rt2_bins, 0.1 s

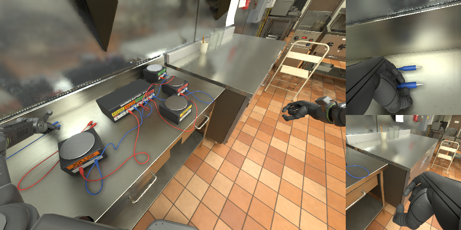R 560 -358 209, 20 51 -84, 94 -34 2, 10, tips 14 24 91, 14 56 92, 5 37 62, -8 34 55, -18 33 50. L 464 756 -1, 45 -9 -89, -10 -99 5, 3, tips 14 -28 91, 15 -51 92, 6 -37 62, -8 -34 55, -18 -33 50. Base. Head 10 45. Camera 133 15 563, 70 12 -71, 17 -98 0

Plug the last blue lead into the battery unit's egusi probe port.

0 128 128 128 128 128 128 223 128 128 128 128 128 128 128 128 128 128 128 128 128 128 128 128 128 132 128 128 128 251 128 128 128 128 128 128 128 128 128 128 128 128 128 128 128 128 128 128 128 128
